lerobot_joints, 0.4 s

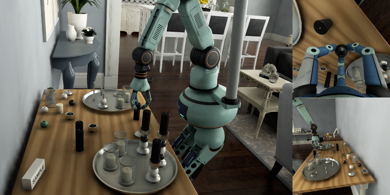R joints -17 20 128 -4 25 -79, 340 113 113, -1 1 -100, -17 99 1, 29, tips 0 -23 146, 20 12 146, -19 10 145. Torso joints 280. Base. Camera 602 1236 650, -24 -89 -39, -97 22 9
{"j1.pos": -17.2, "j2.pos": 19.6, "j3.pos": 128.4, "j4.pos": -4.0, "j5.pos": 25.0, "j6.pos": -79.2, "grip.pos": 20, "thumb_x.pos": 0.0, "thumb_y.pos": -22.5, "thumb_z.pos": 145.6, "index_x.pos": 19.9, "index_y.pos": 11.6, "index_z.pos": 146.2, "middle_x.pos": -19.0, "middle_y.pos": 10.5, "middle_z.pos": 145.4, "t1.pos": 279.9, "forward.pos": 0.0, "left.pos": 0.0, "turn_left.pos": 0.0}

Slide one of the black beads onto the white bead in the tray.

{"j1.pos": -5.7, "j2.pos": 20.6, "j3.pos": 119.9, "j4.pos": -1.5, "j5.pos": 32.3, "j6.pos": -89.7, "grip.pos": 10, "thumb_x.pos": 0.0, "thumb_y.pos": -13.5, "thumb_z.pos": 141.9, "index_x.pos": 7.5, "index_y.pos": 4.2, "index_z.pos": 140.3, "middle_x.pos": -8.1, "middle_y.pos": 5.2, "middle_z.pos": 140.1, "t1.pos": 279.9, "forward.pos": 0.1, "left.pos": 0.2, "turn_left.pos": 0.0}
